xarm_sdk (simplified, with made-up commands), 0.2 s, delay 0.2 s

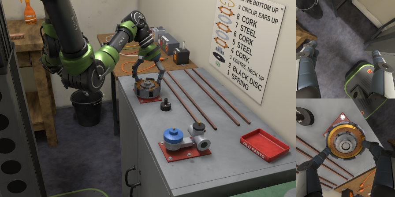R 424 79 976, -2 1 -100, -79 61 2, 86, tips 0 -45 146, 12 46 147, -12 70 147. L 145 509 738, 33 33 -88, 63 -77 -5, 126, tips 0 75 145, 12 -74 147, -12 -74 147. Base. Camera 101 -938 1500, 26 82 -50, 96 -29 2
right.set_servo_cartesian([423.7, 78.9, 975.9, 178.7, 0.0, -127.9])
right.set_gripper_position(580)
right.move_thumb(0.0, -45.3, 145.9)
right.move_index(11.5, 46.0, 146.7)
right.move_middle(-11.5, 69.7, 147.3)
left.set_servo_cartesian([145.2, 509.4, 738.2, -176.5, -27.9, 37.5])
left.set_gripper_position(850)
left.move_thumb(0.0, 75.2, 145.4)
left.move_index(11.5, -74.1, 146.5)
left.move_middle(-11.5, -74.1, 146.5)
base.move(0.0, 0.0, 0.0)

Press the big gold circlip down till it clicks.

right.set_servo_cartesian([418.1, 74.7, 1023.1, 179.4, 3.6, -128.3])
right.set_gripper_position(850)
right.move_thumb(0.0, -72.3, 145.9)
right.move_index(11.5, 74.2, 147.2)
right.move_middle(-11.5, 73.7, 146.3)
left.set_servo_cartesian([145.2, 509.4, 737.9, -176.5, -27.9, 37.5])
base.move(0.1, 0.0, 0.0)
